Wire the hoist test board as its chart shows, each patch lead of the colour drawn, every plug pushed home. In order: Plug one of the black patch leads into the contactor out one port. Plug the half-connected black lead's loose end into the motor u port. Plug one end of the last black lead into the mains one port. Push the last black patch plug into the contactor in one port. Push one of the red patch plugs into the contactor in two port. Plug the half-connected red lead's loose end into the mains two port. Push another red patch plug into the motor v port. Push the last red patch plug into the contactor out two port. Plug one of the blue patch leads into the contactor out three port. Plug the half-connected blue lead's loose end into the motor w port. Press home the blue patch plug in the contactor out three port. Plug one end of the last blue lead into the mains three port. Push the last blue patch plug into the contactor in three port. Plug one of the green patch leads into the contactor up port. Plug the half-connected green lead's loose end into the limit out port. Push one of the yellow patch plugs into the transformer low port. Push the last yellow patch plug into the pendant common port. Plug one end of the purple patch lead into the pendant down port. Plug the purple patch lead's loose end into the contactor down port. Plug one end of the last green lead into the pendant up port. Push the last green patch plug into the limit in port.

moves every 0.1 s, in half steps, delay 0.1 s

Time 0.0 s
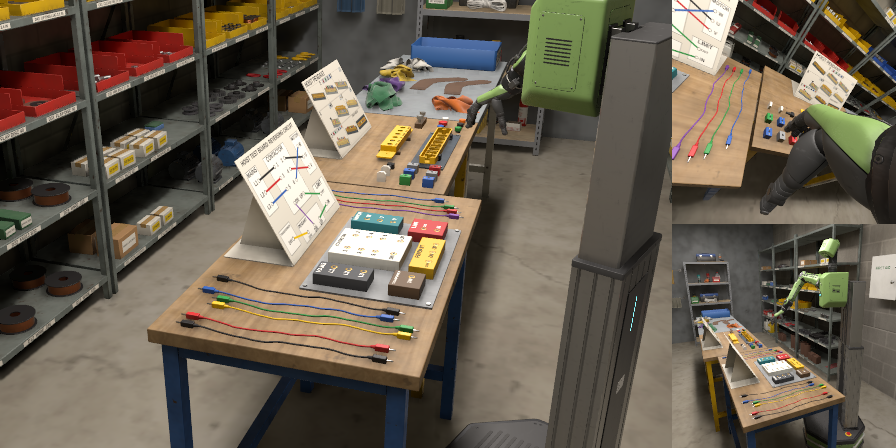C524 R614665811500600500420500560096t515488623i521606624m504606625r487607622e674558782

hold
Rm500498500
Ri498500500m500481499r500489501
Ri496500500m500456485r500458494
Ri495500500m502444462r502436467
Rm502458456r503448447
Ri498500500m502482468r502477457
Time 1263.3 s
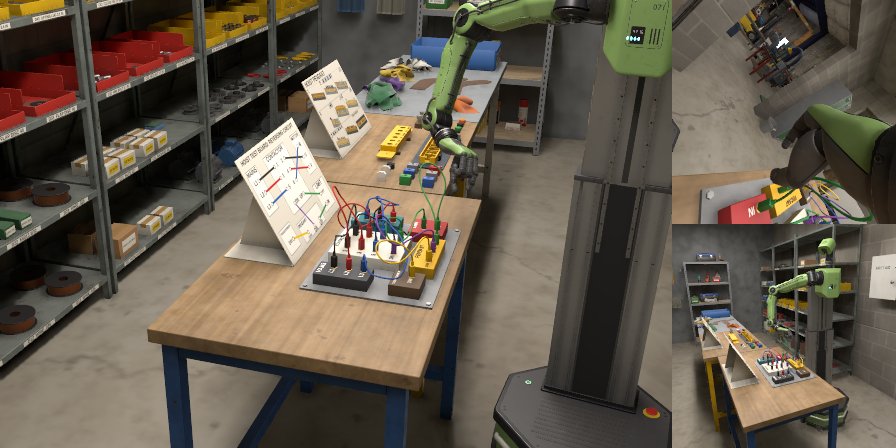C524 R588685743493584446560460431023t515521624i515573625m506544575r490540566e596588797

R457478515475494514500t500496500i500503500
R443482510477494520500t500496500i500503500
R433484507480496525500t500496500i500504500
R429486507484496529500
R427484505484498531500t500496500i500504500
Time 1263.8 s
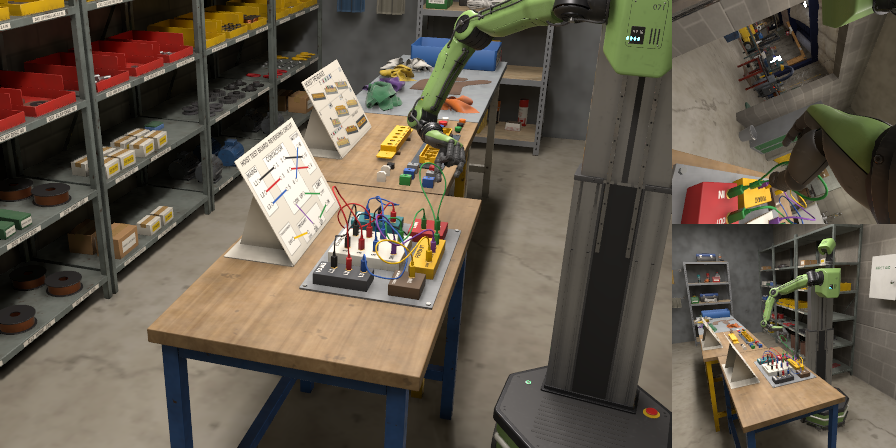C524 R574679746485569429570457443031t515515624i515578625m506544575r490540566e595593794

R427482505486500531500i500503500
R432482503486500531500t500496500i500504500
R436480504486500531500i500503500
R444476504486500529500t500496500i500504500
R452476505486500527500
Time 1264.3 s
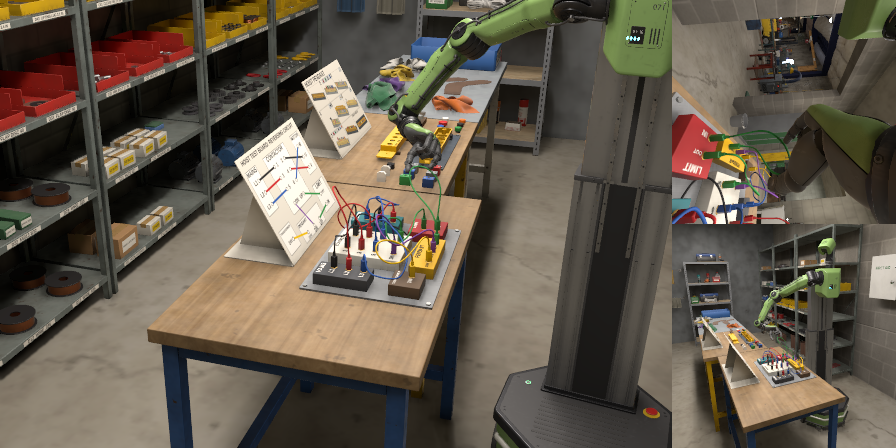C524 R556673747469552421581471449038t515510624i515583625m506544575r490540566e592598788

R464478502488500523500
R474480498489498519500
R482482497489498517500
R484484497491498515500
R486486497493498514500
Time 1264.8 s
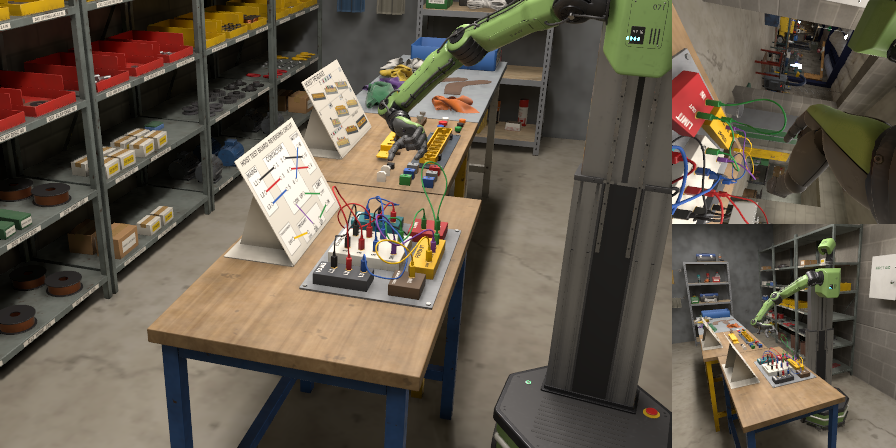C524 R548667747462537415586481453042t514508624i515586625m506544575r490540566e591601784

R486486497493498512500
R488490499495500508500
R492494499498500506500
R496496500498500504500
hold
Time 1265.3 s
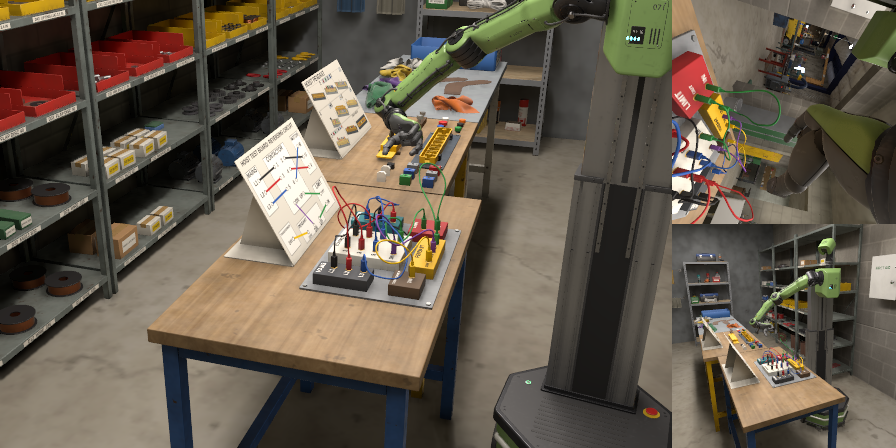C524 R544664747460530414588486454042t514508624i515586625m506544575r490540566e590601783

hold
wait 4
R502502498
hold
hold
hold
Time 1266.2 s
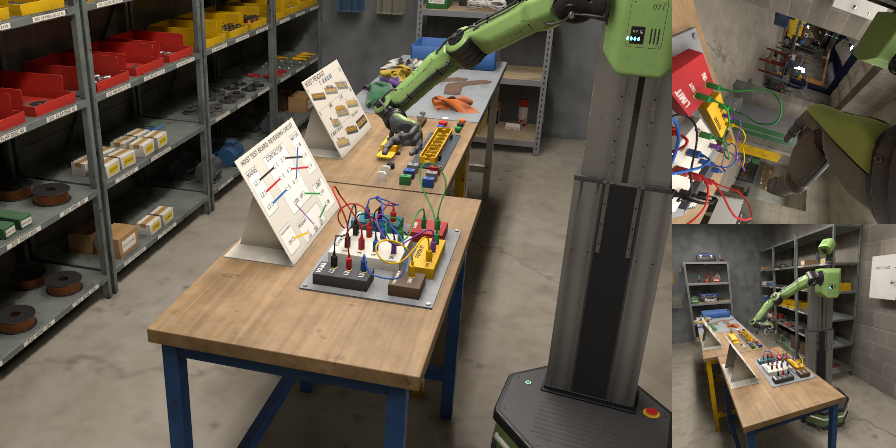C524 R545664746459530414588486454042t514508624i515586625m506544575r490540566e590602783

R498498500
R496496502502500502500
R492494501
R492492501502498502500
R492492501504498502500
R490492503
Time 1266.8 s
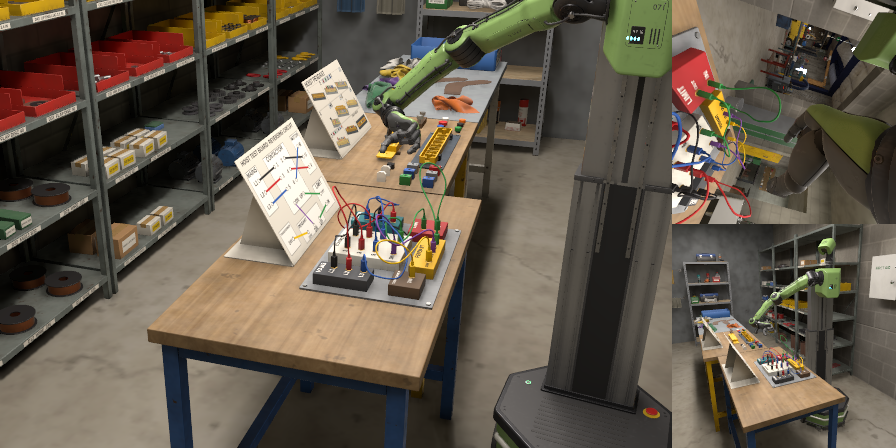C524 R543663747460531414589489455042t514508624i515586625m506544575r490540566e589600783

R490490503502500502500
R488490501502498504500t500496500i500504500
R488490501504498504500
R490492503504498502500
R490492503504500502500t500495500i500505500
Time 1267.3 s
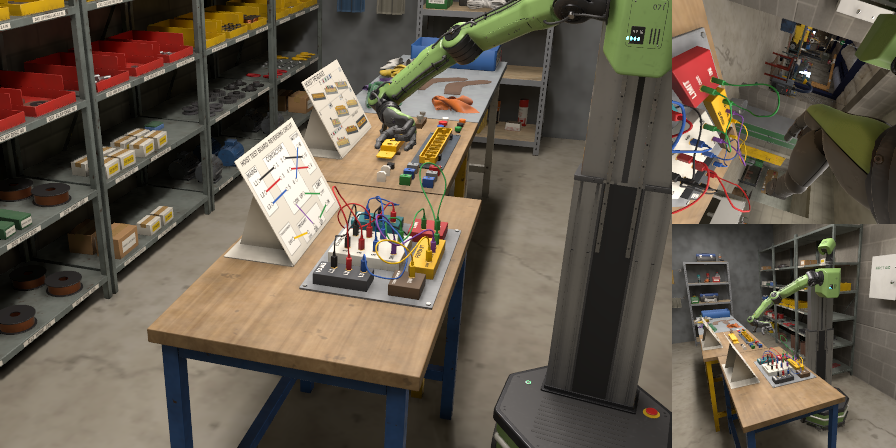C524 R540661748460532414589492456047t515505624i515589625m506544575r490540566e587598782

R490490503
R490490501502498502500t500493500i500507500
R490490501504498502500i500504500
R490490501504498502500t500493500i500507500
R488490501502500504500i500504500
